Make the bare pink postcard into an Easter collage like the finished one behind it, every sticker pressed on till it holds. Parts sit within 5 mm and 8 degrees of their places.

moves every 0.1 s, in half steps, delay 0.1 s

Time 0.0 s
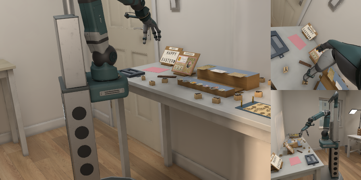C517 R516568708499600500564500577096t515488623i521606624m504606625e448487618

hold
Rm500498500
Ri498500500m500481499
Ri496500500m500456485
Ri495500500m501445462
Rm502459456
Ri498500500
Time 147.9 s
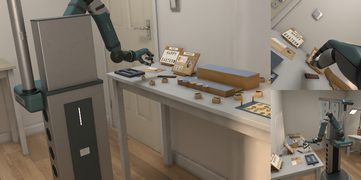C517 R512602724556574537562433541002t515534624i516558625m507544572e439501668

B533500500
B526500500
B519500500
B513500500
hold
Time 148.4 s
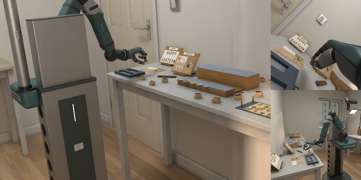C517 R504602736556574537562433541002t515534624i516558625m507544572e430501682

hold
hold
hold
hold
hold
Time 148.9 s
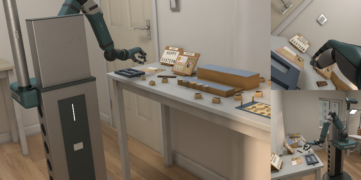C517 R504602737556574537562433541002t515534624i516558625m507544572e429501684

hold
R498500504
R492504522497496505500
R489512546494492508500
R494520568490488513500
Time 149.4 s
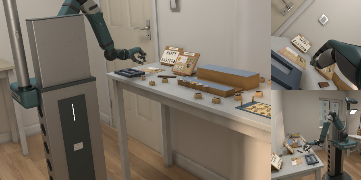C517 R503603741553576537563435544002t515534624i516558625m507544572e428501684

R504528583489488517500
R524534582487490516500
R542536572487494516500
R544530555490498513500
R535520536494500508500
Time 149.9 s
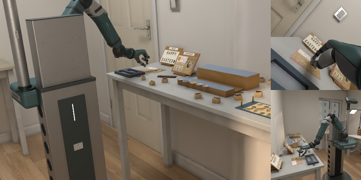C517 R508612760538587532567450555002t515534624i516558625m507544572e431507692

R521510519
R509504508
R503500503500500500500
R500500500
hold
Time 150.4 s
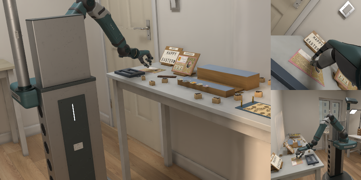C517 R512614764536588530568453556002t515534624i516558625m507544572e435511695

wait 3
R492512491495500507500
R484522484489500512500
R487518488486500517500
R493512495484500521500
R500508500482500523500
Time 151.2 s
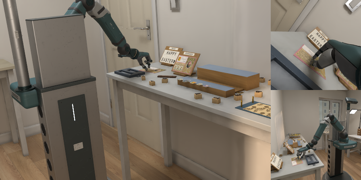C517 R509618761527594522572465560002t515534624i516558625m507544572e434510695

R504504502481500524500
R504502502479500525500
R503502503479500525500
R501504502479500525500
R501504502479500525500
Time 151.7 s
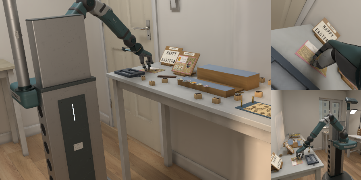C517 R509619761504600504577494563002t515534624i516558625m507544572e435511695

R503504500480500522500
R500506500483500520500
R500510500486500517500
R500514500489500512500
R499518498494500508500
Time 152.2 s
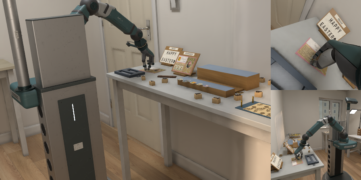C517 R509619761486598489576518562002t515534624i516557625m507544572e438516698

R496520495
R495522497
hold
hold
R497514497
R496498495
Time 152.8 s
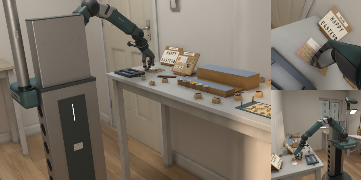C517 R509620761484598487576520562000t515534624i517551622m507544572e439517699

R496478495500498500500
R496466495508498491500i499505502
R492460494516500481500t500499500i499504501m500500501
R485456489521500475500t500498500i499504500m500500502
R483452483524500472500
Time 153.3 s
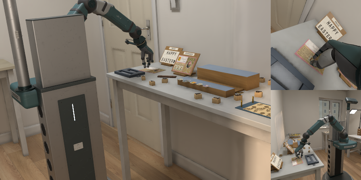C517 R508613760491599492577512563002t515534624i516558625m507544572e435511696

R477450472524502469500i500502500
R473454462525502468500
R483466455527504467500
R494480450527508467500
R506494448527508467500
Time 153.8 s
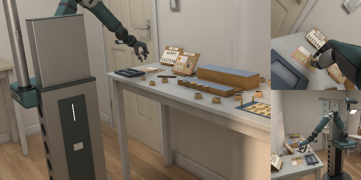C517 R504601753521597516576474560005t515532624i516561625m507544574e423498684

R512502448524510467500
R512504456520508470500
R510504465513506478500
R506502482508504488500
R504500492
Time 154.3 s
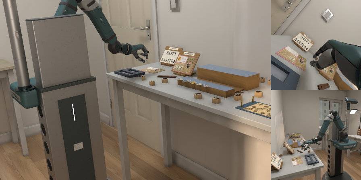C517 R506600741547582532568443546006t515532624i516561625m507544574e425498682

hold
hold
hold
B496500500
B488500500
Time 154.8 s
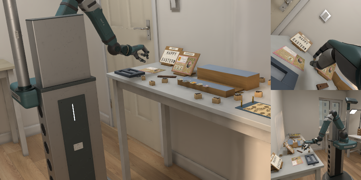C517 R507600740549581533567441545006t515532624i516561625m507544574e426499682

R502500499 B479500500
B471500500
B463500500
B456500500
B450500500
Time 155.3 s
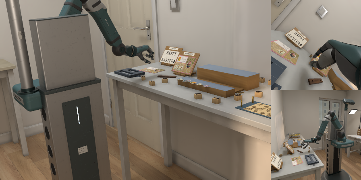C517 R515600728549581532567441545006t515532624i516561625m507544574e433499671

B444500500
R500500500 B439500500
B436500499
B433500499
B431500500
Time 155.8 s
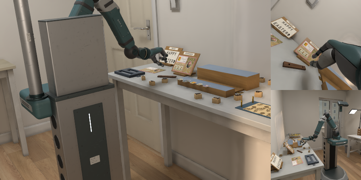C517 R531600704549581533567441545006t515532624i516561625m507544574e450499645

B431500500
B431500500
B433500500
B436500500
B439500500
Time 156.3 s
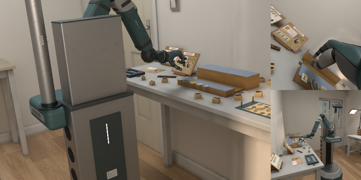C517 R554600669549581533567441545006t515532624i516561625m507544574e471499614

B444500500
B449500500
B455500499
B462500500
B470500500
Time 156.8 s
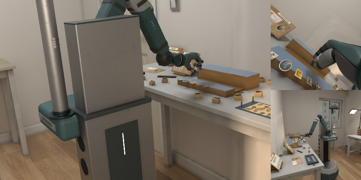C517 R569600647549581533567441545006t515532624i516561625m507544574e488499589

B478500500
B486500500
hold
hold
hold
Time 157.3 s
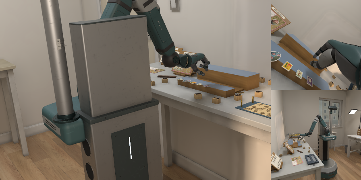C517 R575600638549581533567441545006t515532624i516561625m507544574e493499580

hold
hold
hold
hold
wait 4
R488510495503500495500
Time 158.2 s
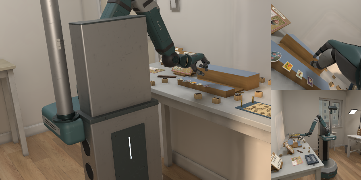C517 R575600638549581533567441545006t515532624i516561625m507544574e493499580

R473524489508498488500
R459536485511498483500
R453542482513498481500
R463542487511498485500
R479540494506498492500
